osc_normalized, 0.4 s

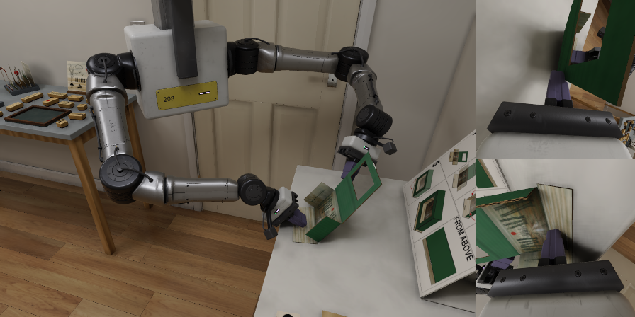R 552 168 815, 39 72 -58, -28 -51 -82, 0. L 547 315 916, 30 -62 -72, -43 -76 48, 0. Base. Camera 1088 -251 1427, -78 34 -53, 40 91 -1

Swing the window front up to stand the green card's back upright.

[0.000, 0.000, 0.000, 0.000, 0.000, 0.000, 1.00, -0.169, -0.333, 0.110, -0.217, 0.184, -0.040, 0.99, 0.000, 0.000, 0.000]
